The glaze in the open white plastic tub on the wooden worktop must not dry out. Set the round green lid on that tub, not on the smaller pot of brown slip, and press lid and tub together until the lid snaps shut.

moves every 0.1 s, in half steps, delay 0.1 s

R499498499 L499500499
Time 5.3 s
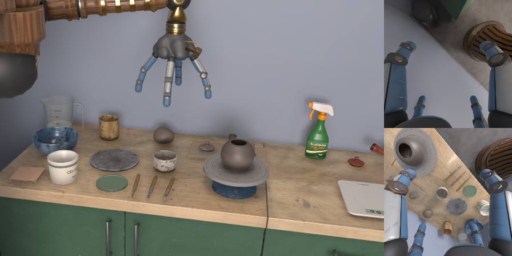C522 R494610586500600500401500512195t500390679i609500679m500609679r391500679e395551556 L269622549500600500599500488196t500610679i610500679m500390679r390500679e369577549

R493498496500502500500t500506500i494500500m500494500r506500500 L499506499
R485498495500506500500t500512500i489500500m500489500r511500500 L499520496
R469502493500510500500t500511500i489500500m500489500r511500500 L499542496
R454504489500514500500t500509500i489500500m500489500r511500500 L497566497e509522486
R438512487500516500500t500506500i489500500m500489500r511500500 L497582497e516524482
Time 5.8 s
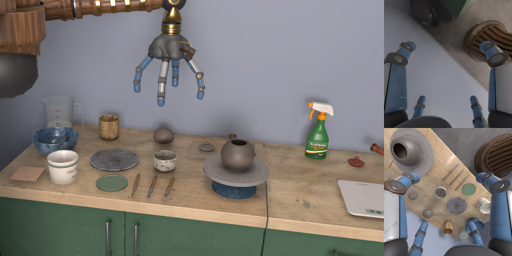C522 R491611585500600500401500516178t500401679i599500679m500599679r401500679e391552555 L269627548500600500599500488196t500610679i610500679m500390679r390500679e369581547

R427520486500516500500t500505500i489500500m500489500r511500500 L499590499e513522482
R423532485500516500500t500505500i489500500m500489500r511500500 L499584499e509528483
R425540485500514500500t500507500i489500500m500489500r511500500 L499568499e503550480
R428548485499514501500t500508500i489500500m500489500r511500500e440524471 L500548497e502556479
R434552488499516501500t500508500i489500500m500489500r511500500e443496471 L500530497e498544483
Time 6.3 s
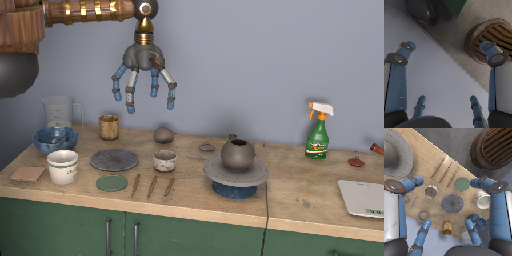C522 R470620582500600500405500532150t500412679i582500679m500582679r418500679e373557549 L269651549500600499599500488196t500610679i610500679m500390679r390500679e372590543

R441560487500516500500t500508500i490500500m500490500r510500500e449500471 L500514497e498528489
R445564488500514500500t500509500i496500500m500496500r504500500
R451570489500514500500t500509500i496500500m500496500r504500500e465526478
R458572490500514500500t500509500e472502482 L501498499
R465574492500514500500t500500499i493500499m500493499r507500499e481494488
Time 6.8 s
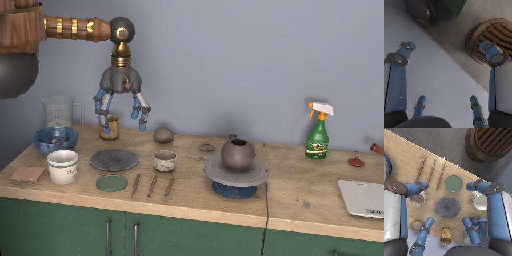C522 R455636579500600500411500545128t500424679i572500679m500572679r428500679e358560540 L269655548500600500599500488196t500610679i610500679m500390679r390500679e371597540

R469576493500516500500t500510499i479500497m500479497r521500497e492492494
R478574494500516500500t500503500i500500499m500500499r500500499e497504497
R485566495500514500500i505500500m500505500r495500500
R493556496500514500500i511500501m500511501r489500501e507520504
R497544497503516500500e508506506
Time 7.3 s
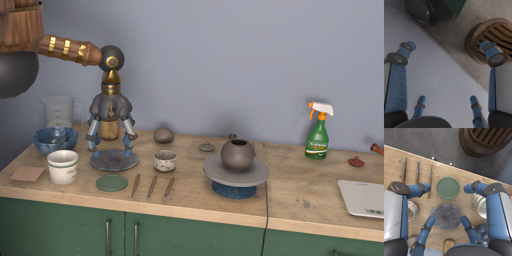C522 R447659578500600499419500559115t500431679i566500678m500566678r434500678e354561538 L269655549500600500599500488196t500610679i610500679m500390679r390500679e371596540

R499532496500514500500e508506506
R500520497500510500500e507512504
R501508499
R500504497 L500500497
R500500497500500500500
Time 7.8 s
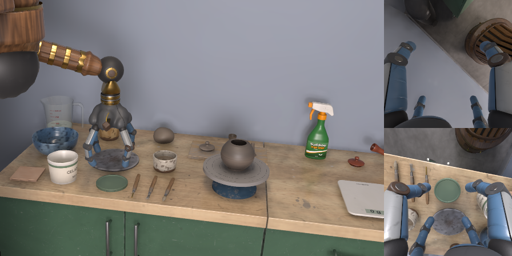C522 R447665578500600500425500566118t500431679i569500679m500569679r431500679e355563538 L269654549500600500599500488196t500610679i610500679m500390679r390500679e371596540

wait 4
R500498497 L500498497
R502498496 L502496496
hold
hold
hold
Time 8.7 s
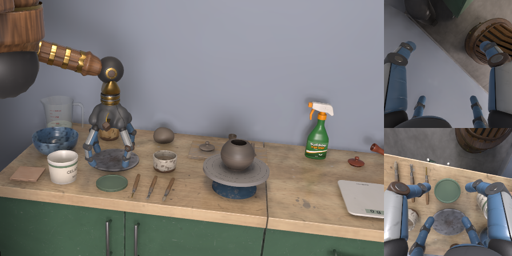C522 R447665577500600500425500566118t500431679i569500679m500569679r431500679e355563538 L269654548500600500599500488196t500610679i610500679m500390679r390500679e372596540

R501508499e508500506
R503520497500502500500e515498510
R504540499e517502512
R503556500e522506515
R503560497e529496519
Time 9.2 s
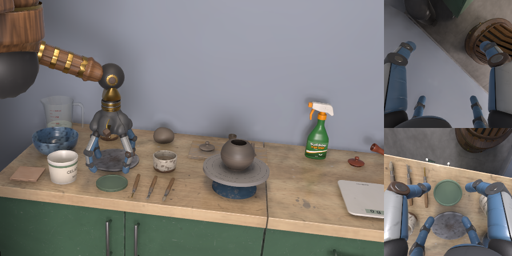C522 R447672578500600500425500567118t500431679i569500679m500569679r431500679e358562540 L269654548500600500599500488196t500610679i610500679m500390679r390500679e372596540

R500556497e528496518
R500546497e526496516
R500536497t500503499i497500500m500497500r503500500e525492515
R500524497t500505499i495500500m500495500r505500500e518498510
R499514499t500505500
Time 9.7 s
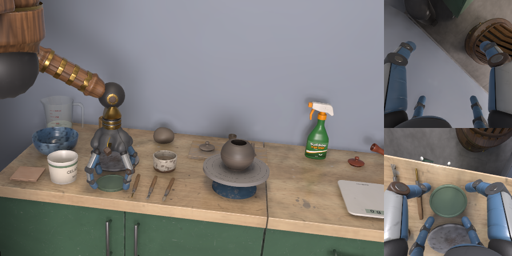C522 R448685578500600500425500567118t500431679i569500679m500569679r431500679e365560545 L269654548500600500599500488196t500610679i610500679m500390679r390500679e372596540

R500506497t500505500i495500500m500495500r505500500
Rt500504500i495500500m500495500r505500500
Rt500505500i495500500m500495500r505500500
Rt500504500i495500500m500495500r505500500
Rt500504500i495500500m500495500r505500500
Rt500500501i499500500m500499500r501500500
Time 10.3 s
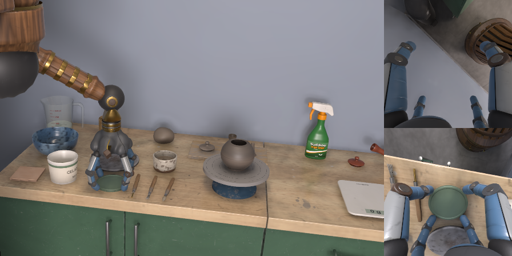C522 R447687577500600500425500567100t500440679i560500679m500561679r440500679e365561545 L269654548500600500599500488196t500610679i610500679m500390679r390500679e372596540

Rt500509499i488500498m500487498r512500498
Rt500518495i475500493m500475493r525500493
R501498499t500524492i466500489m500466489r534500489
R501498499t500521494i470500491m500470491r530500491
R500502497i475501493m500476493r524501493
R500500497t500515496i474501493m500475493r526501493
R500498497t500516496i473501492m500474492r527501492
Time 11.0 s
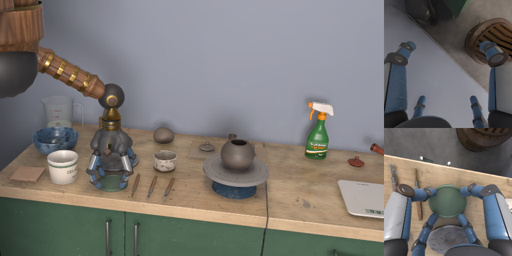C522 R447686578500600500425500567083t500449677i554499677m500552677r447499677e365560545 L269654548500600500599500488196t500610679i610500679m500390679r390500679e372596540

R501494499t500517495i471501491m500473491r528502491
R501488499i470501490m501472490r529502490
R500478497t500518493i470500489m501471489r530502489
R500462497
R499448499
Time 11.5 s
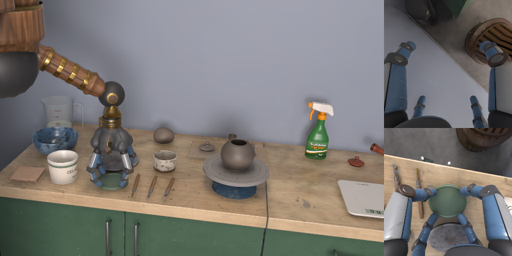C522 R448684578500600500425500567083t500449678i553500678m499552678r447499678e365558545 L269654548500600500599500488196t500610679i610500679m500390679r390500679e372596540

R499434499
R497420497
R483416502
R463420507
R439436514
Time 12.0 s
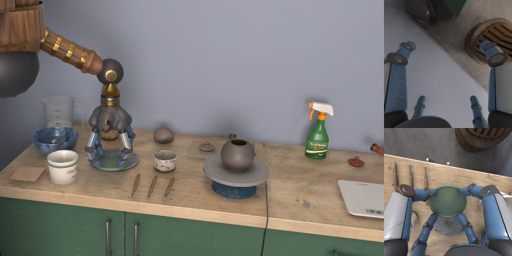C522 R446665578500600500425500567083t500449677i553500678m499552678r447499678e361545541 L269654548500600500599500488196t500610679i610500679m500390679r390500679e372596540

R420454517
R410470521
R409480523
R413488521
R422492519
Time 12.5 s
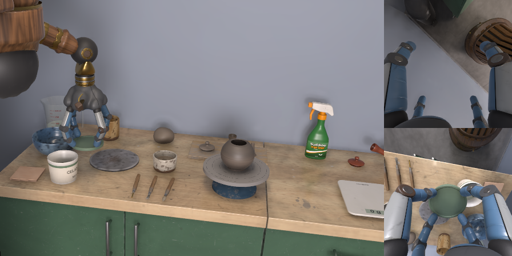C522 R427653583500600500426500567083t500449677i553500678m499552678r447499678e347537529 L269654548500600500599500488196t500610679i610500679m500390679r390500679e372596540

R436496514
R450498511
R467498506
R483498502
R493498501
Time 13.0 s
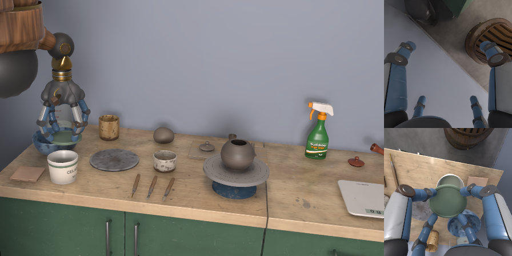C522 R407652588501600500426501567083t500449677i553500678m499552678r447499678e340536521 L269654548500600500599500488196t500610679i610500679m500390679r390500679e372596540

R497500500
hold
hold
hold
R502502490
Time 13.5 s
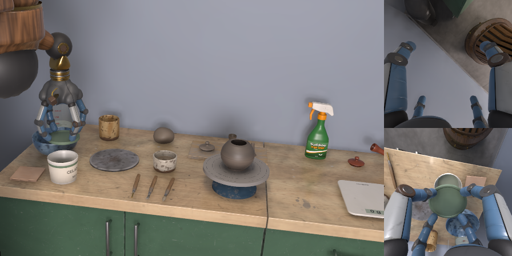C522 R406652588500600500425500567083t500449677i553500678m499552678r447499678e339536521 L269654548500600500599500488196t500610679i610500679m500390679r390500679e372596540

R502508482
R501522475
R501534472
R501540480501498501500
R502538490
